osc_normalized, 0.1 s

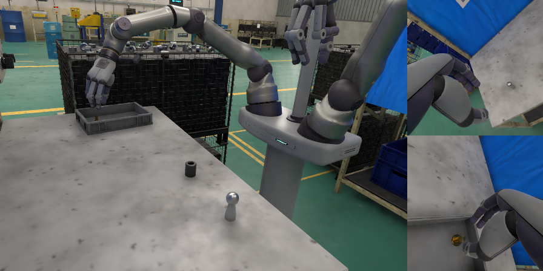R 708 -258 94, 15 -13 -98, 64 77 0, 39, tips 17 24 137, 25 79 138, 5 79 138, -11 31 88. L 469 388 344, 0 15 -99, -100 1 0, 46, tips 16 -20 137, 25 -83 138, 6 -82 138, -11 -31 88. Camera 939 746 405, -51 -76 -39, -84 53 6

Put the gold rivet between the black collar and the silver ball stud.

[0.011, -0.007, -0.029, -0.002, -0.009, -0.007, 0.30, -0.001, 0.018, 0.000, 0.001, -0.013, 0.000, 0.000, -0.012, 0.000, 0.000, 0.000, 0.000, 0.000, 0.000, 0.000, 0.000, 0.000, 0.000, 0.13, 0.000, 0.000, 0.000, 0.000, 0.000, 0.000, 0.000, 0.000, 0.000, 0.000, 0.000, 0.000]
